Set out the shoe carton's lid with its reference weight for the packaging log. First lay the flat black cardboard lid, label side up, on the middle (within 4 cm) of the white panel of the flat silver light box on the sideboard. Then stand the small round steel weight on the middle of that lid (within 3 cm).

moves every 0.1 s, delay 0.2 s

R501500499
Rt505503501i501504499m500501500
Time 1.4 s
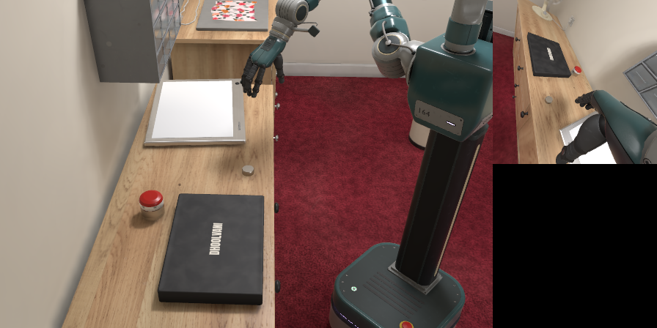C537 R512673574500600499426499432096t515488623i521606624m504606625r487607622l472604602e591607643

Rt529521502i504516492m500511498r499504499
Rt553554491i508528483m501528492r497517493l495505497
Rt549582470i511534474m501539482r493527486l488511492
Rt526574464i509523480m502534478r491532477l486515486
Rt502546474m501520483l487512486
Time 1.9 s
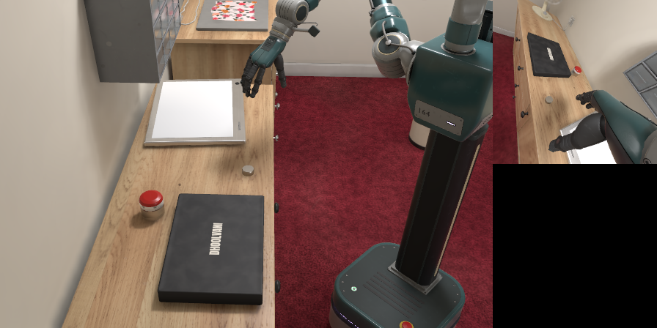C537 R512673574500600499426499433089t559522621i527626614m504627621r485618618l469607601e591607643

Rt494522487i502506492m501511489r496513486l490507490
Rt494509495l493505493
Rt497505497l496505493
Rr500501499l498505494
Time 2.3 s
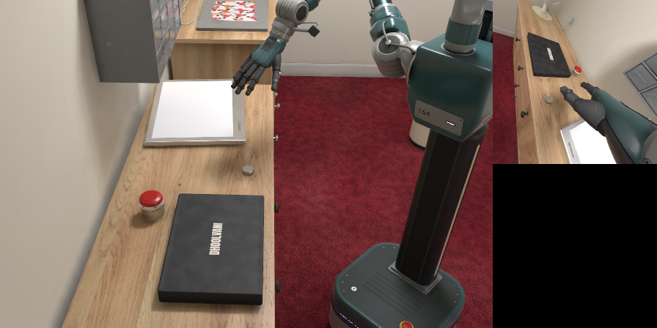C537 R512673574500600499426499433051t571585589i534644596m506656599r477646595l454619589e591607643

Re499507504
Re497515507
Re496519509
R499501496i499495506m500496505r501496505l500498503e492516506
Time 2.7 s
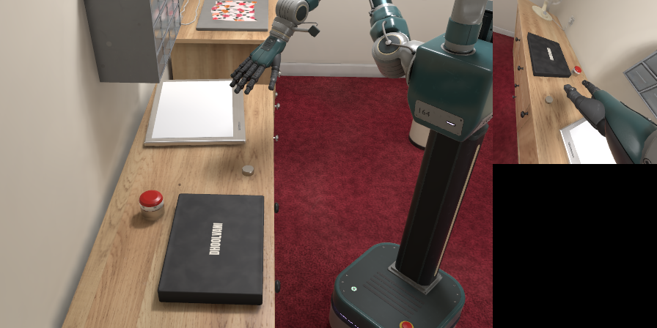C537 R512673574500600499426499433049t569588587i534646593m506657598r477648593l451623583e591609645

R496503490500502501500i499490511m500490511r501490511l502493507e488505500
R491507480500504502500i498487513m500488512r502488513l502492508
R485513468500506503500i498486513m500487512r502487512l502492508
R480518458499507503500i497481513m500481514r502483512l503488510
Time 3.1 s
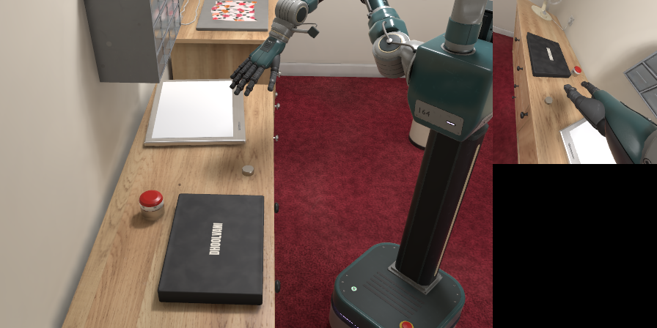C537 R511674572499600499425499434042t569588587i533639601m506650606r478641601l452618589e585611645

R477520453498508503500i499492505m500480513r502481511l504484510e441509483
R477520452498508504500i499490505m500489507r501490506l501495503e437528485
R477519452498508505500i500499500m500499501r500499501l500498501
R477518453498508505500t499500500i500498502m500499501r500498501l500499501
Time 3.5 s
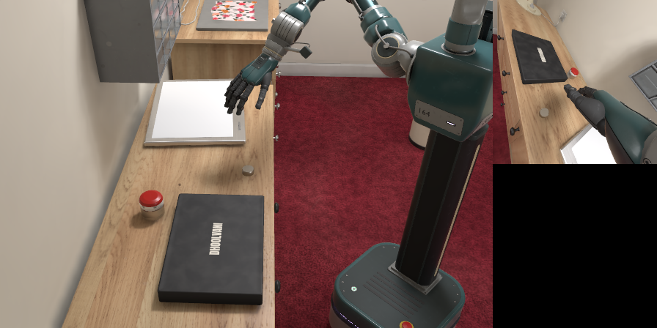C537 R502682554496600498418496442022t569588587i531622614m506628622r480620617l456602601e561614638

R478518454498508505500t498501500i499497502m500496502r501495502l501496502
R479517456498508505500t498502499i499494503m500494503r501494503l502496502
R479517456498508504500t496503499i499494502m500495502r501494503l501497501
R479517455499508504500t501499500i500499500m500499500r500501500
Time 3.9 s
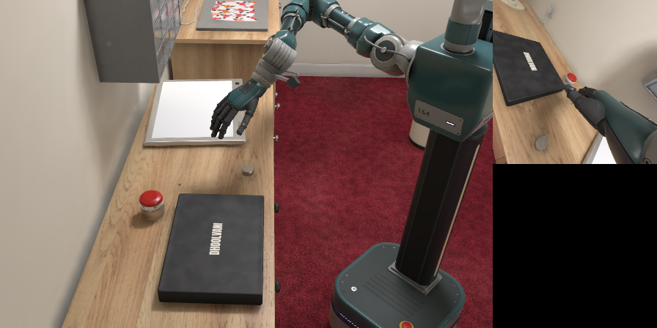C537 R492690535490599496413490452018t568588586i530618617m506625624r481616618l456601602e537646627

R478518453499509504500i500502499m500501499
R478518453499509505500
R479519453499508505500
R479519453498508504500
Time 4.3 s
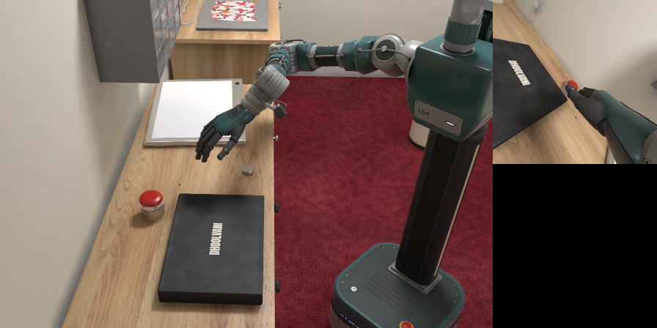C537 R482698516486599496408485464016t568588586i530615617m506623624r481616619l457598602e527676603

R478519452498508504500
R478519452499508505500
R478518454499508505500e499511447
R479517457499508504500e500506451
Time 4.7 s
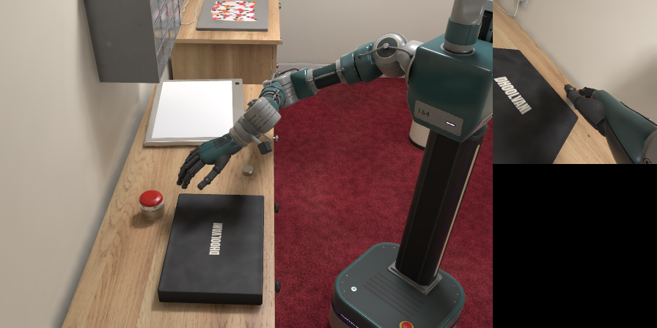C537 R472707496480598496405480476017t568588586i530616617m506624624r481616619l457598602e525688579

R484512467499506503500
R491508478499504503500
R496503490
hold
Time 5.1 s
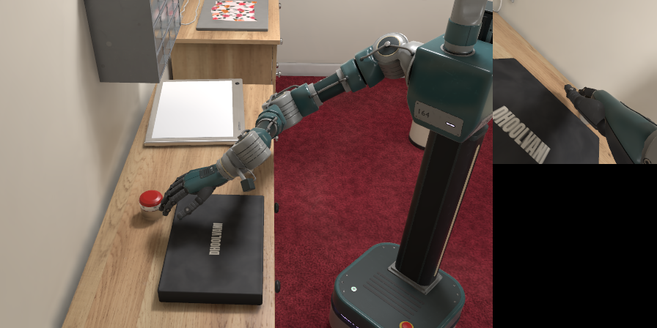C537 R464714480476597497404476486017t568588586i530616617m506624624r481616619l457598602e525689563

hold
R501499500
hold
hold
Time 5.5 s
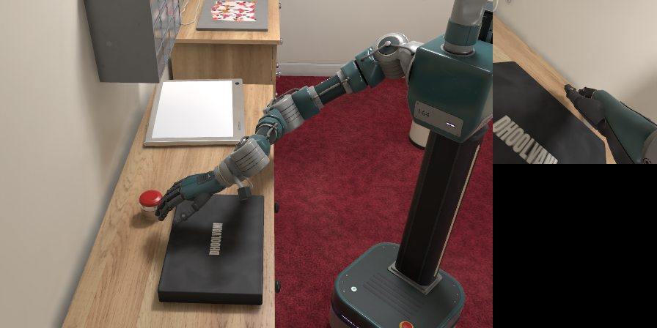C537 R463715479474597497404474487017t568588586i530616617m506624624r481616619l457598602e526690562

R502498500
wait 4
Re501498500
R501500500e502495500
Re502493500
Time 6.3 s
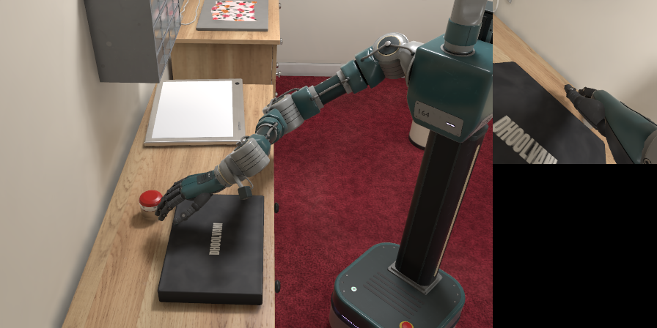C537 R463715479474597497404474487017t568588586i530616617m506624624r481616619l457598602e526689562

Re502492500
Re503491500
R502499499e504489500
Re504487500
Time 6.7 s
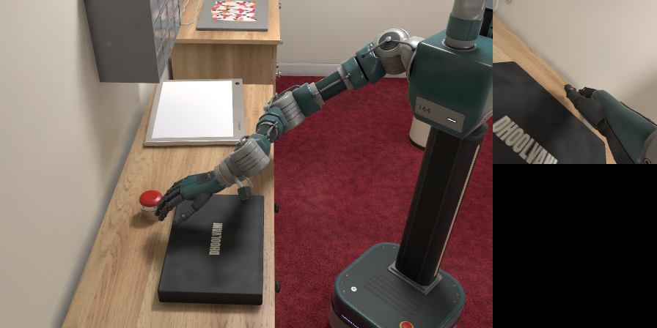C537 R463715479474597497404474487017t568588586i530616617m506624624r481616619l457598602e527686562

Re504486500
R501500500e505486500
Re505486499
Re505486499
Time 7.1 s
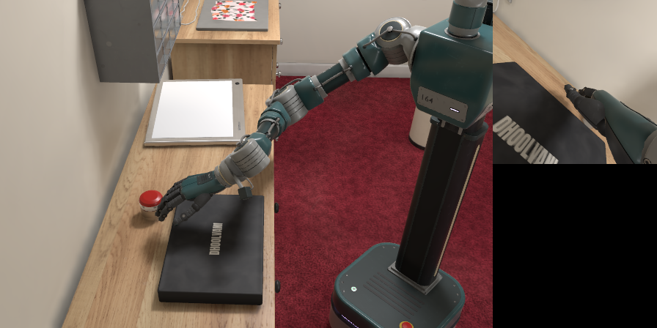C537 R463715478474597497404474487017t568588586i530616617m506624624r481616619l457598602e528680562

R501499500e504485498
Re504485498
Re504486498
Re504488498
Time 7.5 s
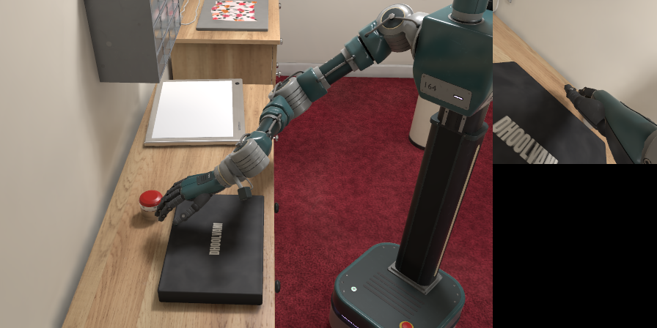C537 R463715479474597497404474487017t568588586i530616617m506624624r481616619l457598602e530674561

R501498500e503490498
Re502492498
Re502494498
hold
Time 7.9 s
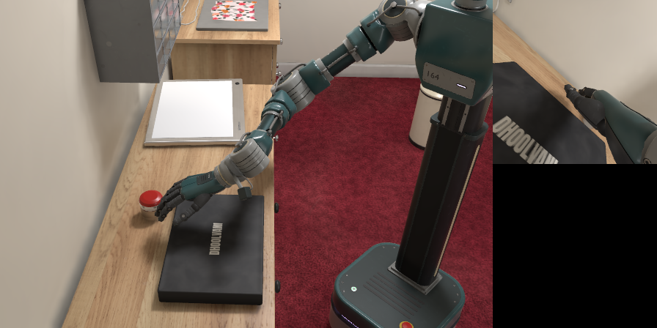C537 R463715479474597497404474487017t568588586i530616617m506624624r481616619l457598602e532669561

hold
hold
R502504499
R503510499
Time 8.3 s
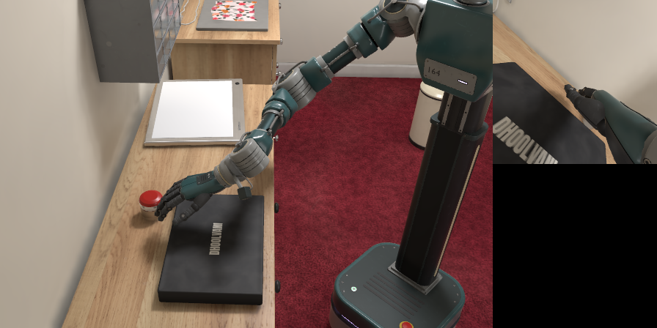C537 R463715479474597497404474487017t568588586i530616617m506624624r481616619l457598602e532669561

R505518499499499500500
R506523499
R511522499
R518517498
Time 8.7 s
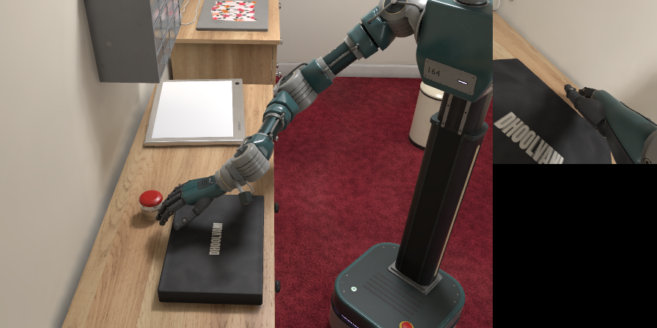C537 R464721478475597496404474487017t568588586i530616617m506624624r481616619l457598602e534671560

R529509498
R538503498
R541502499i501498501e507508509
R538502499i501497502
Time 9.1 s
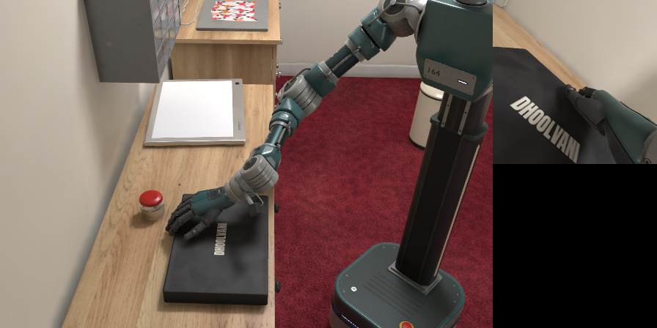C537 R473727477474596496404474487018t568588586i530618616m506624624r481616619l457600602e538676562

R529501500
R520500499
R510496500i500497501
R503489500
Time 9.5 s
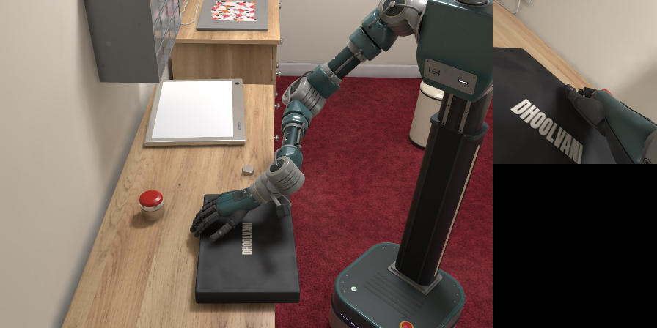C537 R486726477474596496405473487017t568588586i531617617m506624624r481616619l457600602e540678564

R502477500
R505466500i500501500
R512463500i500502499
R517466500e494493501
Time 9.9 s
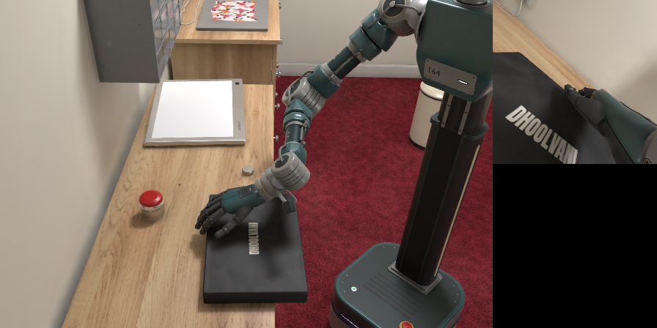C537 R488720477474597496404474487016t568588586i530614618m506624624r481616619l457599602e539677565

R516475500
R511484500
R506493500
hold
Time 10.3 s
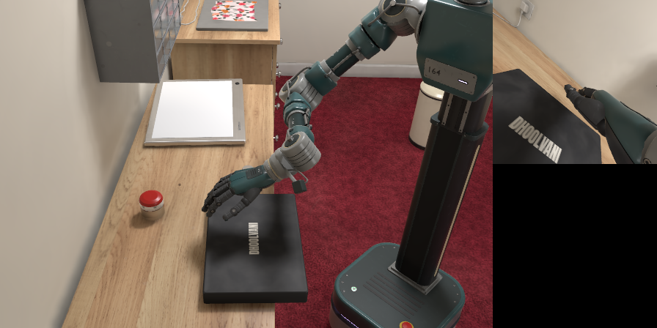C537 R493708477474597496404474487017t568588586i531616617m506624624r481616619l457599602e537675565

hold
hold
Rt505490506i498499501m500499500
Rt503462524i495496504m499495501r501499500l501501500
Rt481430537i492489507m499489502r503495501l505502501
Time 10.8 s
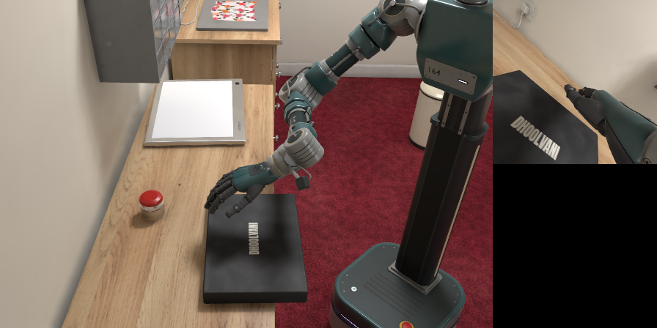C537 R494707477474597496404474487019t569586588i530616617m506623624r481616619l457599602e537675565

Rt450417529i493488506m498489501r505493502l509504501
Rt449441515i496494503m499490500r505493502l511505500
Rt468465500i498499501m499493500l510501500
Rt489485497m500496500l506501499
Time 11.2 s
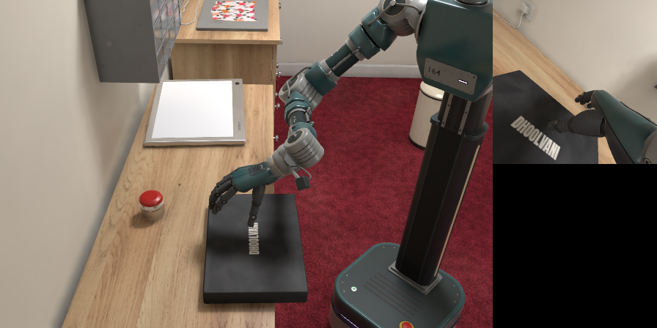C537 R494707477474597496404474487090t531502626i522605624m504610626r486609621l466603603e537675565

Rt492493498l503501500
R502499500500499500500t494504500i500497501m500497499r500496500l501500501
R504499501503497501500t496511501i500492501m500491500r500491500l501495503
R507498504507493502500t499514501i500488501m500488500r500487500l501491505
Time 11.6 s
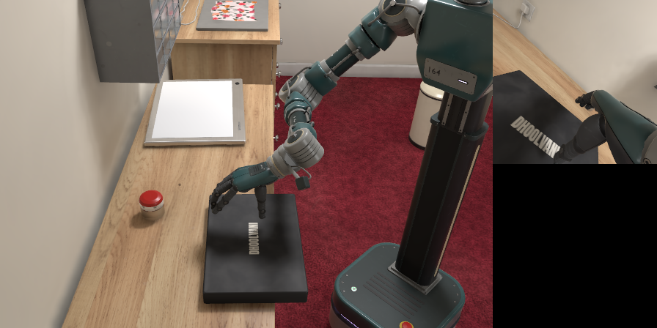C537 R494707477475597496404474486096t516489623i521605624m504606625r487606621l472604602e537675565

R511497507512486503500i500491499m500488500r500487500l500490505
R515496511517480504500t500506500i500494498m500488500r500487500l500490504
R519495513521477505500i500493499m500489500r500494500l500490502
R520495514523475506500t500502498m500495500r500495500l500495501
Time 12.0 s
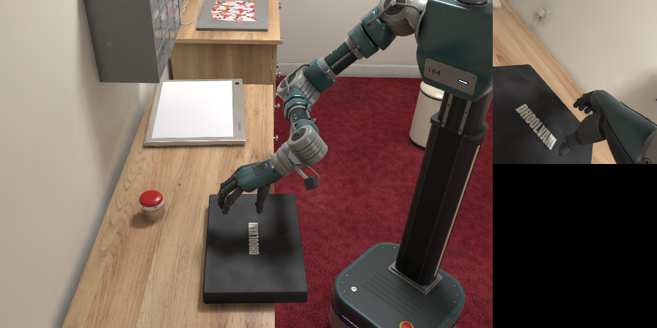C537 R498706480470595507410475464072t515504626i521591625m504591625r487590621l472591608e535672569

R520496514524474506500i500494500m500497500r500497500l500499499e487482515
R521496515524474506500t500505500e487482514
R521496515523474506500t500503500l499503498e489483513
R521497516523474505500t500512500i500494500m500496500l499503498
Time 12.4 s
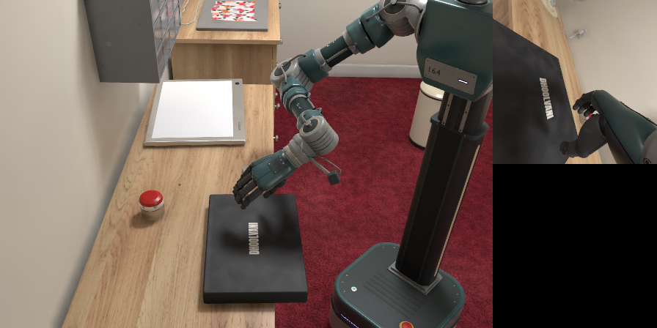C537 R505703486456587524433487427063t515507624i521584625m504584625r487585621l473583611e530666575

R521497516523474506500t500502500i500499500m500499500l499503498
R521497516523475507500
R521499516523475508500l499504498
R520500515522474509500l499504498
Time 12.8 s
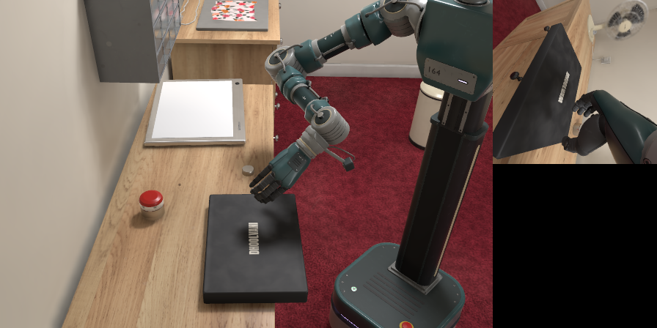C537 R513702493438572531466511406055t515512624i521582625m504583625r487585621l473582611e527660580

R519502515521473510500
R518504516520474512500
R518505516519474513500e497490512
R517506515518473513500e497488513
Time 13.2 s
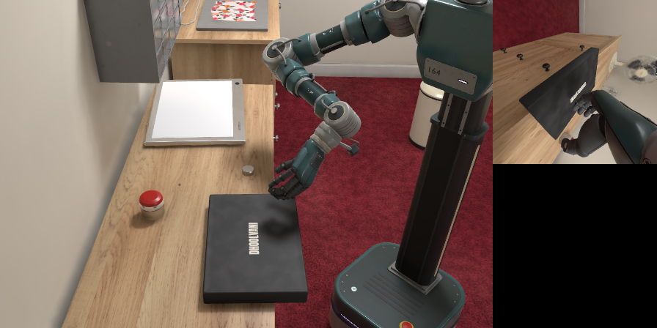C537 R520702500418552522500538408058t515510624i521583625m504583625r487584621l473583611e525656584

R516506515518473513500
R516506516518473514500
R516506516518473514500
R516506516517473513500
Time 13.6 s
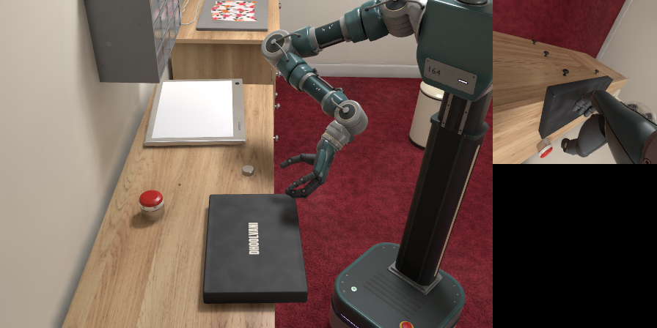C537 R526704505405532497524564427058t515510624i521583625m504583625r487584621l473583611e524652590

R515506516517473513500
R514506516517473514500
R512510514517474516500
R509516511515474518500e501493511
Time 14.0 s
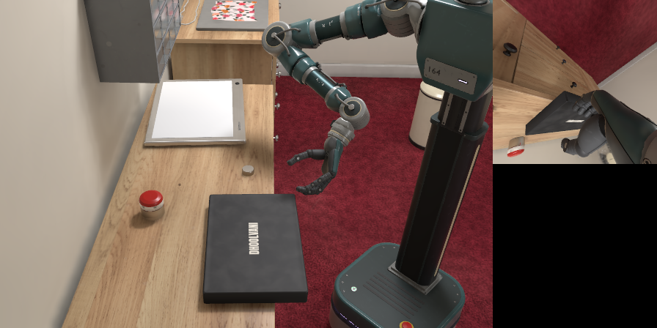C537 R533706511408518464533585458058t515510624i521583625m504583625r487584621l473583611e525647597

R505524508512474520500e502497507
R501530505509475522500
R499533504508477522500
R499530503506479520500
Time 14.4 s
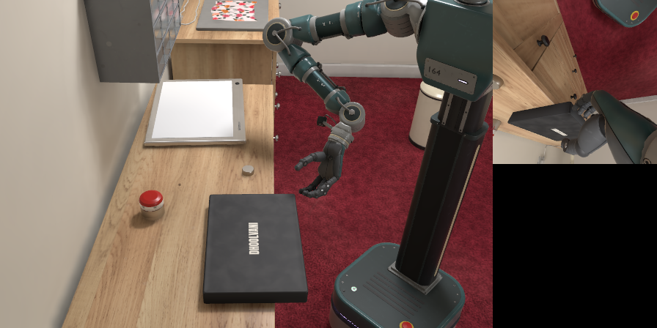C537 R535715513425503434517597485058t515510624i521583625m504583625r487584621l473583611e526647600

R500522501504485514500
R501514501503491509500
R501506500502495504500
hold
